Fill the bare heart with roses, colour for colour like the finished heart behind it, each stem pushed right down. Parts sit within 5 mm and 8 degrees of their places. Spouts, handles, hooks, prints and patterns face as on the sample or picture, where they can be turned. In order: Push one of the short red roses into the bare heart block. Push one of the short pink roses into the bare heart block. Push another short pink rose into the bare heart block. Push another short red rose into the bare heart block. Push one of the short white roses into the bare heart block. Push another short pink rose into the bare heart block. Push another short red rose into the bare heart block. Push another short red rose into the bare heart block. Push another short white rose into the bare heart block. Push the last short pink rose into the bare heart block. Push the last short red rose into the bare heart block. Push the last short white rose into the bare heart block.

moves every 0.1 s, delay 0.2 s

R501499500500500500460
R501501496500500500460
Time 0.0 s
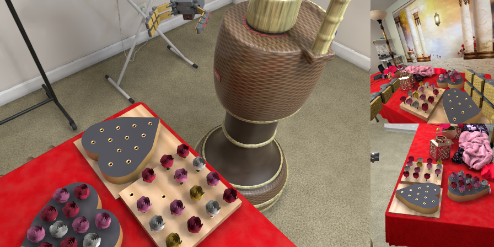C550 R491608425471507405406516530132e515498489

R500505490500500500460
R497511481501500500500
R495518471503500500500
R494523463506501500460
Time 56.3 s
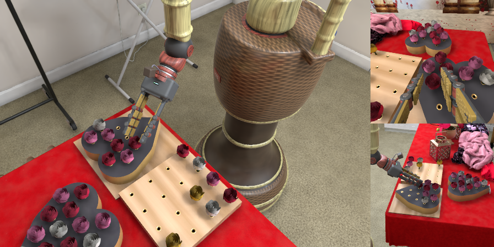C550 R467659379457558430415501553040e505515432

R549493498499490501500e508496496
R552506494499489500500e502508488
R550516492500490500500e498519481
R544520492500492500500
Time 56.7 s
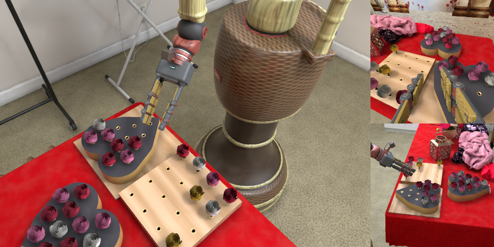C550 R482650380464557426410500544040e513506434

R532519494499495500500
R519514495
R509507498
hold
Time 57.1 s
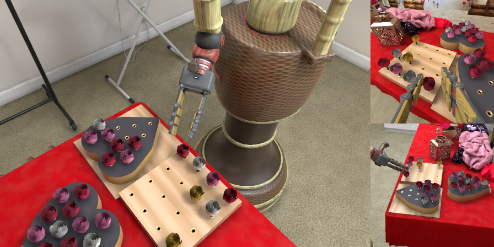C550 R499657377472557423406500534040e513514426

hold
hold
R500499501
hold
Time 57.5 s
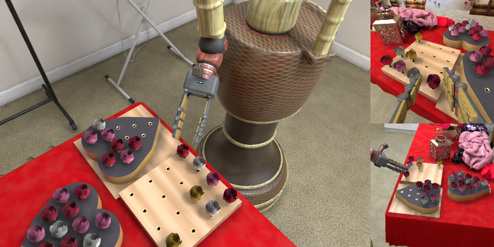C550 R502660376472557422406500533047e513517424

hold
hold
R500503497501500500500
R498507494502500499500
R497511492503500499500
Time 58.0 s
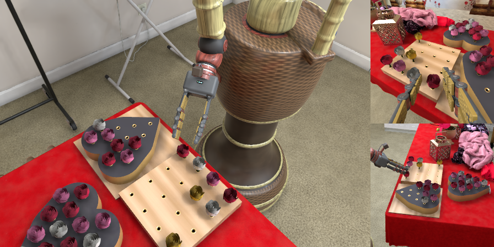C550 R502660376473557422406500533047e513517424

R497513493503500499481
R499512495
R499508498501500500500
R500504500
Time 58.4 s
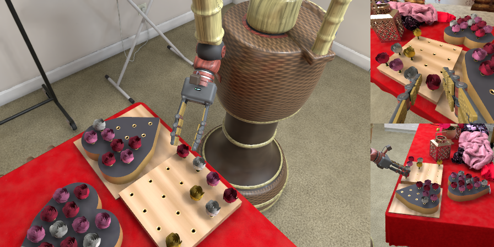C550 R501664373473559424406500533047e513520420

R501501501
hold
hold
hold
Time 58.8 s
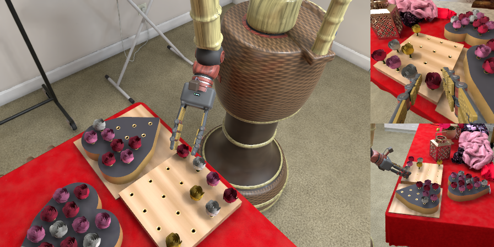C550 R500668372474561425406500533047e512522418

hold
hold
hold
hold
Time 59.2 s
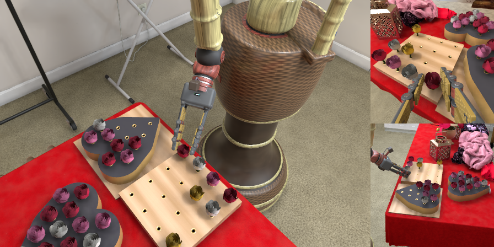C550 R500668372474561425406500533034e512522418

hold
R500491501
R500483501500500500496
R498477502
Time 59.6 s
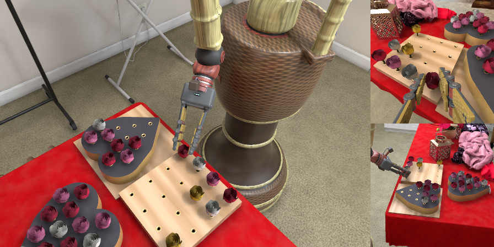C550 R500668372474561425406500533031e512522418

R494477504
R482480509500502500500
R470484515499504500500
R459486520499508500500
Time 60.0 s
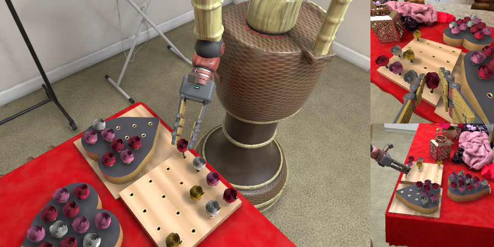C550 R499660372473561425406500533031e515514422

R454488523499512501500
R452490524499514502500
R453492525498516502500
R452494525498516501500
